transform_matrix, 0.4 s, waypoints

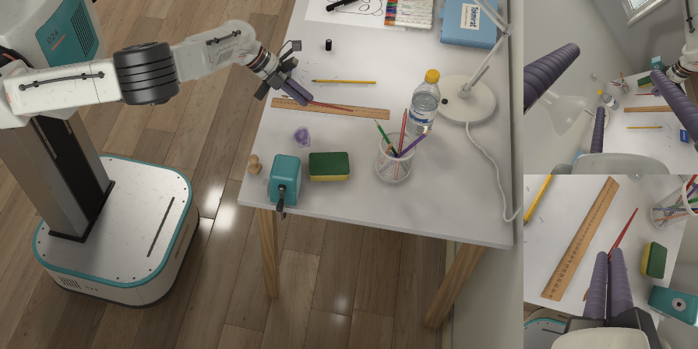R 654 160 864, 72 4 -70, 70 -7 71, 9. L 615 381 1189, 45 -89 -7, -84 -39 -37, 116. Camera 870 -833 1973, -19 54 -82, 96 27 -5
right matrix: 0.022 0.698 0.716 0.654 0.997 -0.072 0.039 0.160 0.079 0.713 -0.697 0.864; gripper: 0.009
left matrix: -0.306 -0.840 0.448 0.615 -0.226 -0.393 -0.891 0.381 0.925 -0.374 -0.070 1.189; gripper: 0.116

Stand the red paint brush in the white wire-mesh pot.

right matrix: 0.311 0.639 0.704 0.700 0.858 -0.507 0.080 0.177 0.408 0.579 -0.706 0.932; gripper: 0.000
left matrix: -0.306 -0.840 0.449 0.615 -0.227 -0.393 -0.891 0.380 0.925 -0.375 -0.071 1.189
